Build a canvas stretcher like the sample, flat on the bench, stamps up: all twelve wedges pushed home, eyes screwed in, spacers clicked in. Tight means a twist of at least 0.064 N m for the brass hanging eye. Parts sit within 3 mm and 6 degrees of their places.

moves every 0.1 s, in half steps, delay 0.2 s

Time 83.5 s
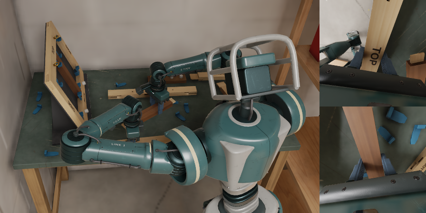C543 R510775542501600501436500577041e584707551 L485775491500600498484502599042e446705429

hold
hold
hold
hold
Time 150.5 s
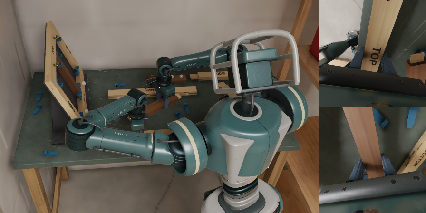C543 R515775549501600501439500579041e589707555 L488775498500600498488502599042e447705437

R562498559500528500500
R574500571500532500500
R579500577500534500500
R580498579500536500500
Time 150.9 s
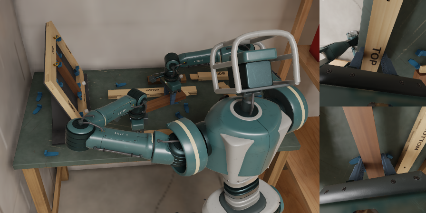C543 R525774558501600501452500588041e597707558 L488775498500600498488502599042e447705437

R580498579500536500500
R581498577500536500500
R581498575500536500500
R578498572500534500500
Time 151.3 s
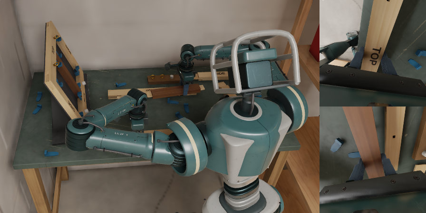C543 R543774576501600501478500597041e614707563 L488775498500600498488502599042e447705437

R563500561500528500500e543498500
R546500546500520500500e527494499
R522498523500510500500
R505498505
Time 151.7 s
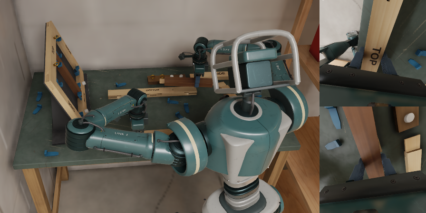C543 R557774589501600500499500600041e627707564 L488775498500600498488502599042e447705437

hold
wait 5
L524490505500516500500
L547482511500532498500
L554476525500542498500
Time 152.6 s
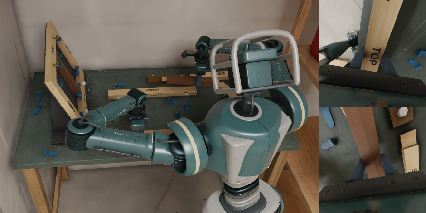C543 R559774592501600500504500600041e628707564 L488775498500600498488502599042e447705437

L550472538499550496500
L532468553499556496500
L516468564501558496500
L501470569501562496500
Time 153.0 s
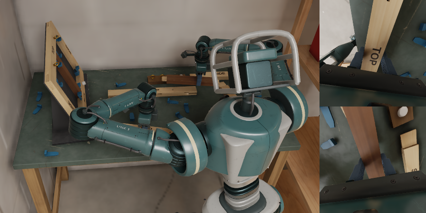C543 R559774592501600500504500600041e628707564 L498771502501600498514502599042e449702449

L489470567502566498500e516490542
L486474548504566499500e511488525
L488478520504564501500
L487486491504566501500
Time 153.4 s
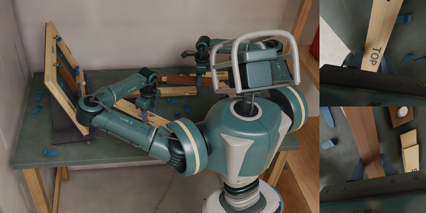C543 R559774592501600500504500600041e628706564 L500764518504600496563501578042e452700460

L483492470504566501500
L482498456502564502500
L485502452502564502500
L496506460502566502500
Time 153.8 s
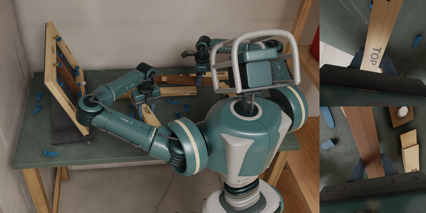C543 R559774592501600500504500600041e628707564 L497761518503600498593498537042e451700457

L507508475502566502500e497500485
L523510496500566502500
R500498500 L540512516500564502500
L552514528500566500500
